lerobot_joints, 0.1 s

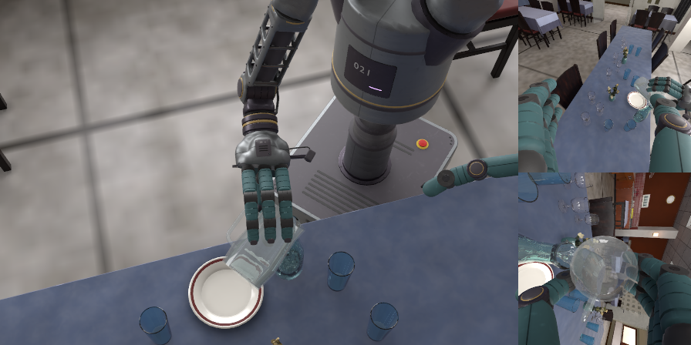R joints -34 66 -39 124 151 77 -166, 764 65 321, 74 59 -31, 24 21 95, 97, tips 0 -66 231, 37 50 234, 0 60 234, -37 58 234. L joints 22 3 -18 119 70 42 -29, 670 449 600, 79 -35 -51, -37 -93 6, 202, tips 0 120 232, 37 -117 234, 0 -117 234, -37 -117 234. Torso joints 229. Camera 1251 397 1591, -41 -30 -86, -56 83 -2
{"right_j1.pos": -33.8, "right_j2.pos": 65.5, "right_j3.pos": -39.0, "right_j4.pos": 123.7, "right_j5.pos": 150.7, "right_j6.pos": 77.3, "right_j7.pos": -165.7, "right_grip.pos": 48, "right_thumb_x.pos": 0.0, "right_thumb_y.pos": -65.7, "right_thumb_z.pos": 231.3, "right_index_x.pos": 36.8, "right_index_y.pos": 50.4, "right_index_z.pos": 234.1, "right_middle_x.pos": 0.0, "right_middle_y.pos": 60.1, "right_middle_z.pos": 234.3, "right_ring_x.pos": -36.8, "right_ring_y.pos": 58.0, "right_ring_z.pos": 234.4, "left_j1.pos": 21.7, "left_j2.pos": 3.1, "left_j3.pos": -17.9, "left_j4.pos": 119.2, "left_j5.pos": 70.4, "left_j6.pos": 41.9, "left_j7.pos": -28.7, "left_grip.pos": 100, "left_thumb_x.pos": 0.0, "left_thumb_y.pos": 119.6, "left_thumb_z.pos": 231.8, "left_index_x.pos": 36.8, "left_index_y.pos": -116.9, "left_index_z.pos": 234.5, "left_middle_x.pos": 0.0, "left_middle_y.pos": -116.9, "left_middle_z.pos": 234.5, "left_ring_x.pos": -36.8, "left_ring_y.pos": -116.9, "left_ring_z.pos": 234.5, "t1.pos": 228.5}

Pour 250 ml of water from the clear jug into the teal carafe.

{"right_j1.pos": -33.8, "right_j2.pos": 65.7, "right_j3.pos": -39.0, "right_j4.pos": 123.8, "right_j5.pos": 151.0, "right_j6.pos": 77.9, "right_j7.pos": -166.1, "right_grip.pos": 41, "right_thumb_x.pos": 0.0, "right_thumb_y.pos": -40.4, "right_thumb_z.pos": 227.5, "right_index_x.pos": 36.9, "right_index_y.pos": 36.7, "right_index_z.pos": 231.5, "right_middle_x.pos": 0.0, "right_middle_y.pos": 48.2, "right_middle_z.pos": 232.6, "right_ring_x.pos": -36.9, "right_ring_y.pos": 46.5, "right_ring_z.pos": 232.7, "left_j1.pos": 21.7, "left_j2.pos": 3.1, "left_j3.pos": -17.9, "left_j4.pos": 119.2, "left_j5.pos": 70.4, "left_j6.pos": 41.9, "left_j7.pos": -28.7, "left_grip.pos": 100, "left_thumb_x.pos": 0.0, "left_thumb_y.pos": 119.6, "left_thumb_z.pos": 231.8, "left_index_x.pos": 36.8, "left_index_y.pos": -116.9, "left_index_z.pos": 234.5, "left_middle_x.pos": 0.0, "left_middle_y.pos": -116.9, "left_middle_z.pos": 234.5, "left_ring_x.pos": -36.8, "left_ring_y.pos": -116.9, "left_ring_z.pos": 234.5, "t1.pos": 228.6}
